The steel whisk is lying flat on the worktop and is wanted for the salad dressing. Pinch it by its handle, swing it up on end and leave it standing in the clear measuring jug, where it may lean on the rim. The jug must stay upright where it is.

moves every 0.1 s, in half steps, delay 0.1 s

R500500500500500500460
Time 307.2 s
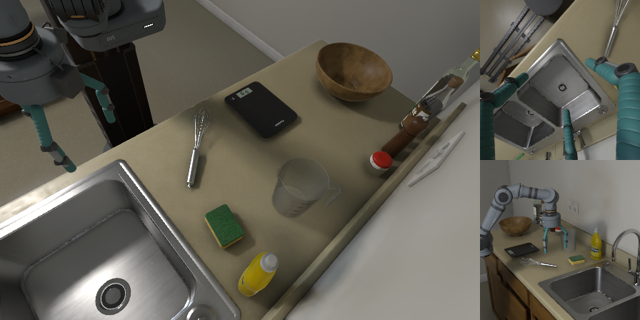C557 R436616325500600501574500567128e422537381

R508502503500502500460
R521506507500506500460
R546516518500514500460
R572526528500524500460
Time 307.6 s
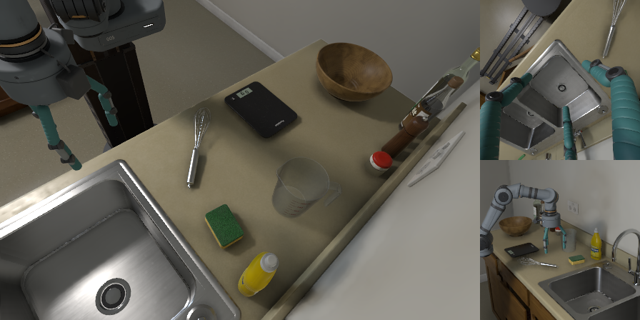C557 R439617326500600501577500564111e423537382

R586534534500528500460
R588538535500530500466
R584542534500530500500
R580548531500530500500
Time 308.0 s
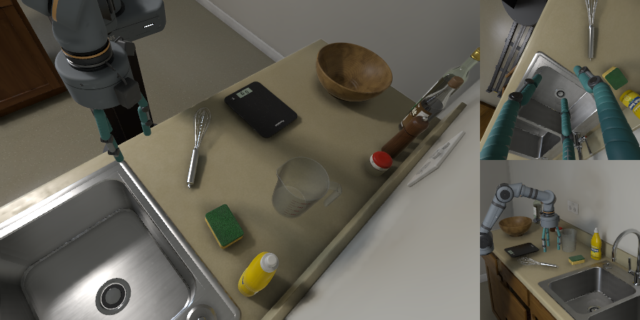C557 R455623332499600501587500549080e433536385

R576554531498530498500
R572558528498530498500
R567562525500530498500
R563568524500532498500
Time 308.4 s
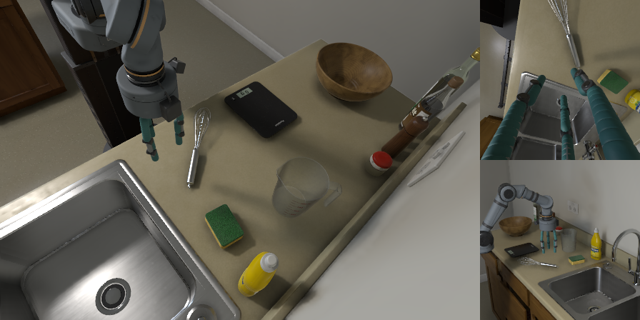C557 R472635339499600500596500528064e444539386

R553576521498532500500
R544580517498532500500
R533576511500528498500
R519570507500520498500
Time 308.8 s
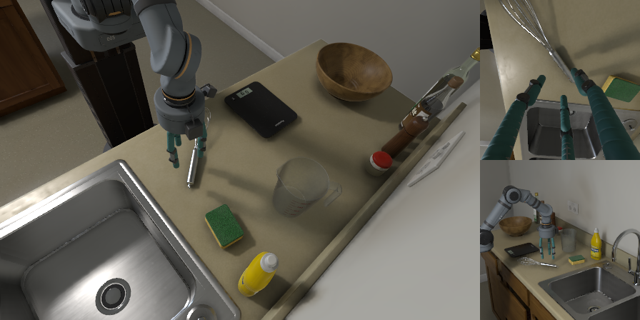C557 R485653344499600500600501502064e456545384

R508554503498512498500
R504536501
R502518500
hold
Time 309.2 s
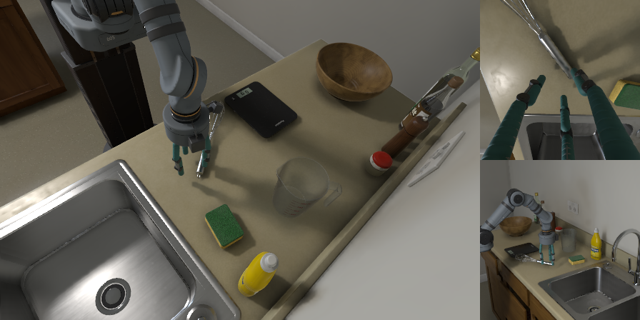C557 R487663345500600500600500494064e461550380

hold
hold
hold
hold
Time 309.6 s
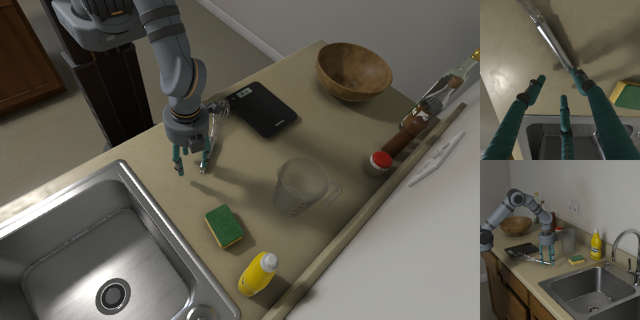C557 R487664345500600500600500494064e461550380

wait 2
R505498507500502500500
R514496516500504500500
R529492535500508500500
R539494549500512500500
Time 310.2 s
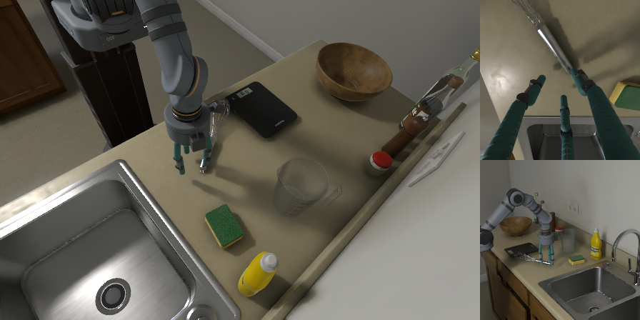C557 R488664346500600500600500493064e461550381

R539500549500514502500
R530506537500514500500
R517512521502510500500
R505512507502506500500
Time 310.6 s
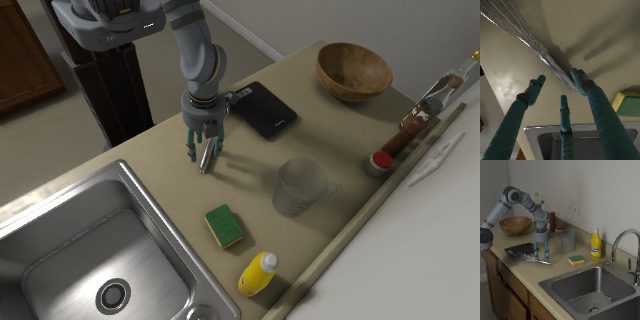C557 R495663355500600499599500484064e467548388

hold
hold
hold
R500502500
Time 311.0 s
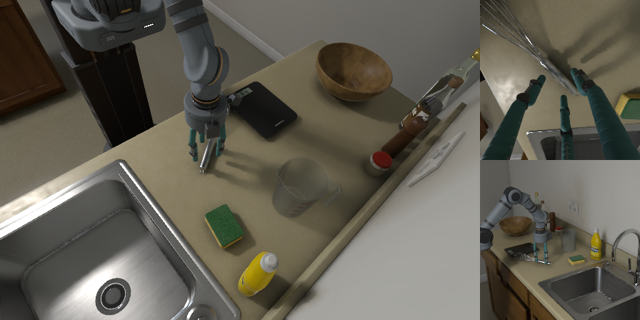C557 R496665357500600500598500480064e468549388

R500506500
R500510500
R500512500
R500512500
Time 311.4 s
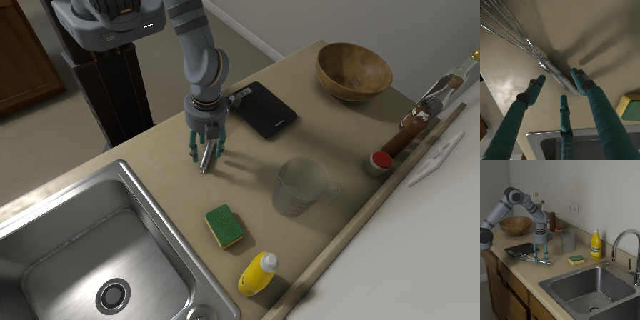C557 R496667357500600500598500480064e469550387

R500510500
R500510500
R500510500
R500510500
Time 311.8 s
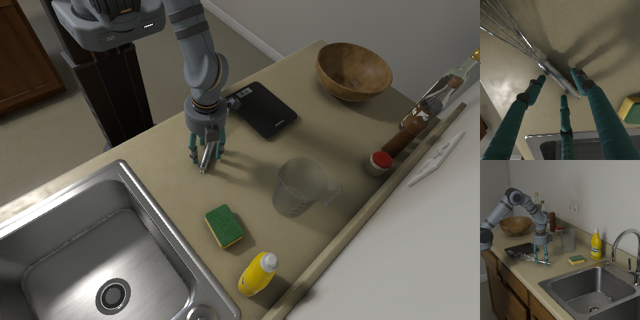C557 R496669357500600500598500480064e469551386

R500510500
R500510500
R500510500
R500510500
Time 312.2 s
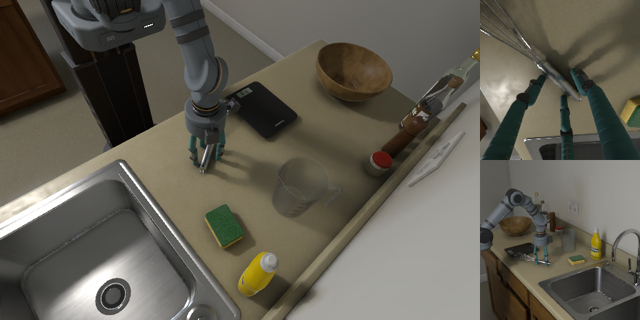C557 R496671357500600500598500480064e470552385

R500500500
hold
hold
hold
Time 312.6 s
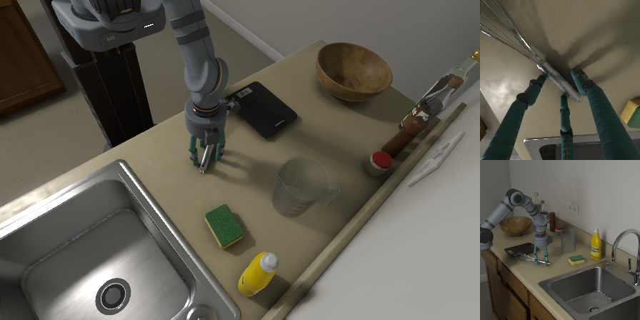C557 R496671357500600500598500480064e470553385

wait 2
R500498500500500500460
R500496500500500500460
R500496500500500500460
R500498500500500500460
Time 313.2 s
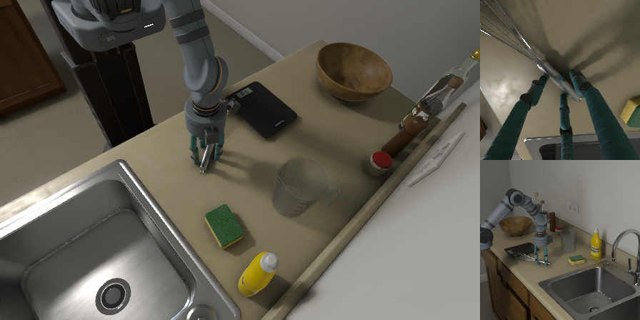C557 R496671357500600500598500480056e470552385

R500500500500500500460
R500500500500500500460
hold
hold
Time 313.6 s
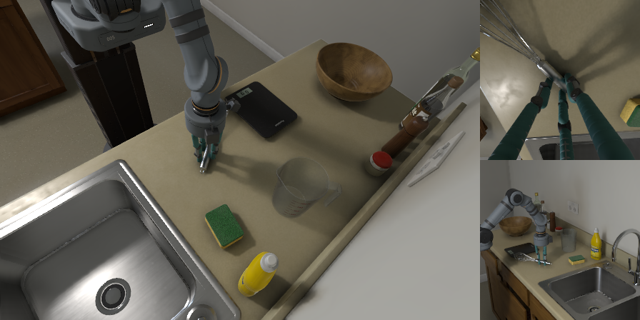C557 R496671357500600500598500480031e470552386

hold
hold
R502488498498500500500
R502474498
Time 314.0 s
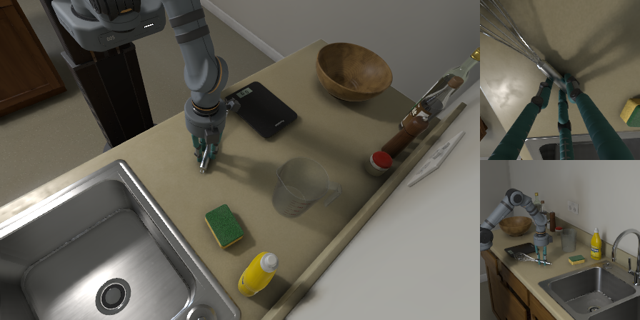C557 R496671357500600500598500480030e470552386

R505452495494500499500
R512430488488498498500
R517412481484496499500
R525404474480494501500
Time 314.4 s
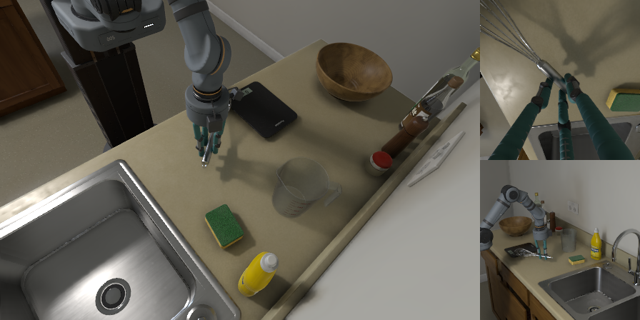C557 R498658355501600493598498482030e467546391

R529404468476494500500
R534404463474494498500
R537408459476496498500
R539410458476496498500
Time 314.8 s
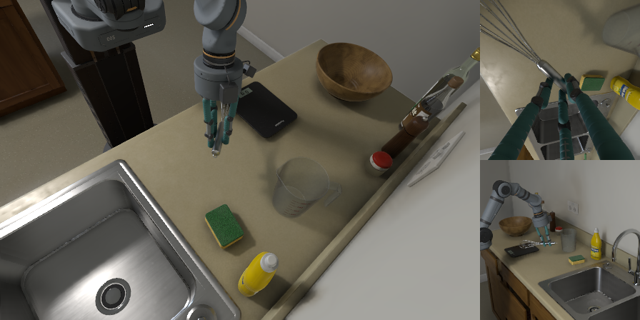C557 R505637348503597476599493487030e464539401

R542414454476494498500
R544414453476494498500
R547416449474494498500
R549420447474494498500
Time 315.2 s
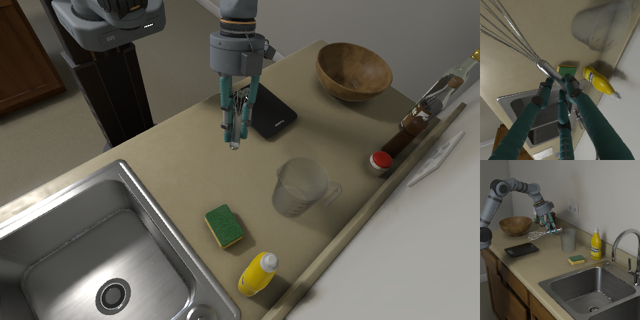C557 R514618338506591459599490492030e465538405

R552424444474494498500
R554426442474494498500
R556428440472492497500
R558430441470492495500
